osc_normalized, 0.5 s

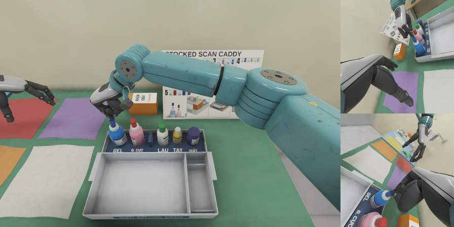R 457 188 192, 0 1 -100, 17 98 1, 0, tips 21 44 80, 18 45 123, 6 44 74. L 457 421 228, 0 0 -100, -65 76 0, 95, tips 15 8 124, 21 -102 125, 4 -102 125. Base. Head 0 49. Camera 132 0 577, 66 0 -75, 0 -100 0

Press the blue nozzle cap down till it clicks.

[-0.002, -0.011, -0.034, 0.000, 0.000, 0.000, 1.00, 0.000, 0.000, 0.000, 0.000, 0.013, 0.006, 0.000, 0.000, 0.000, 0.000, 0.000, 0.000, 0.000, 0.000, 0.000, -0.99, 0.000, 0.000, 0.000, 0.000, 0.000, 0.000, 0.000, 0.000, 0.000, 0.000, 0.000, 0.000, 0.000, 0.000]
